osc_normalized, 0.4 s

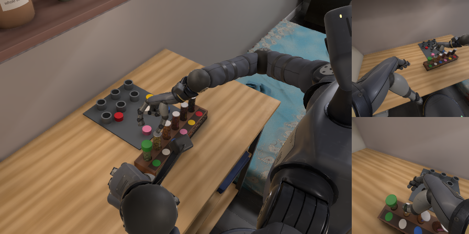R 535 -20 148, 0 53 -85, 100 2 1, 48, tips 15 15 125, 24 78 126, 6 78 126, -10 40 66, -21 39 59. L 333 286 363, -12 -50 -86, -99 10 8, 96, tips 15 12 123, 21 -106 124, 4 -106 125, -13 -107 122, -28 -104 102. Base. Camera 144 569 907, 32 -63 -71, -87 -50 5

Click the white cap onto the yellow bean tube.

[0.318, -0.440, -0.137, -0.021, 0.009, -0.295, 0.00, 0.000, 0.000, 0.000, 0.000, 0.000, 0.000, 0.000, 0.000, 0.000, 0.000, 0.000, 0.000, 0.000, 0.000, 0.000, 0.000, 0.000, 0.000, 0.000, 0.000, 0.000, -1.00, 0.000, 0.000, 0.000, 0.000, 0.000, 0.000, 0.000, 0.000, 0.000, 0.000, 0.000, 0.000, 0.000, 0.000, 0.000, 0.000, 0.000, 0.000]
